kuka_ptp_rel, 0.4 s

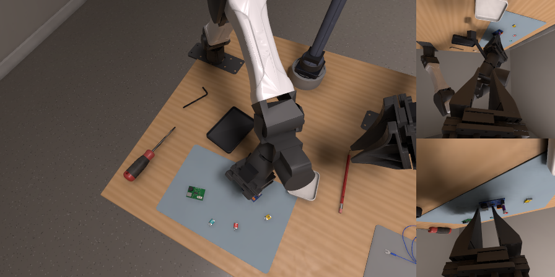R joints 49 36 83 44 124 61, 412 15 18, 58 -18 -80, 30 96 0, 26. L joints 8 -31 124 50 45 -57, 291 174 185, 32 -76 -57, 95 26 19, 26. Camera 569 61 625, -33 -30 -89, -54 84 -9

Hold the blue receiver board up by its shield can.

R: PTP_REL {A1 -0.05, A2 0.00, A3 -0.03, A4 -0.20, A5 -0.02, A6 0.04}
R: GRIP(1.6)
